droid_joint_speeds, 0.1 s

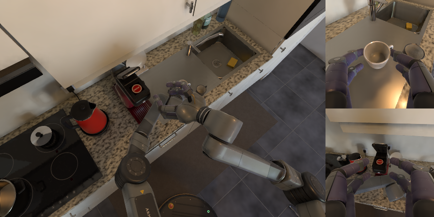R joints 66 2 -64 97 36 -60 119, 664 307 1427, 52 74 -44, 82 -57 1, 52, tips 22 -35 176, 22 36 176, -22 36 176, -22 -36 176. L joints 78 34 -110 49 -86 10 -81, 929 217 1041, 78 -16 -61, -20 -98 0, 61, tips 22 32 180, 22 -48 179, -22 -56 176, -22 56 176. Torso joints 857. Camera 343 283 2047, 39 4 -92, 13 -99 2

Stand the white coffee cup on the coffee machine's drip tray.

[0.01, -0.02, -0.01, -0.02, 0.00, 0.00, 0.00, 0.81, 0.000, 0.017, 0.000, 0.000, -0.013, 0.000, 0.000, -0.013, 0.000, 0.000, 0.013, 0.000, 0.31, 0.04, -0.35, 0.32, -1.22, 0.05, 1.60, 0.70, 0.000, 0.000, 0.000, 0.000, 0.000, 0.000, 0.000, 0.000, 0.000, 0.000, 0.000, 0.000, -0.001]
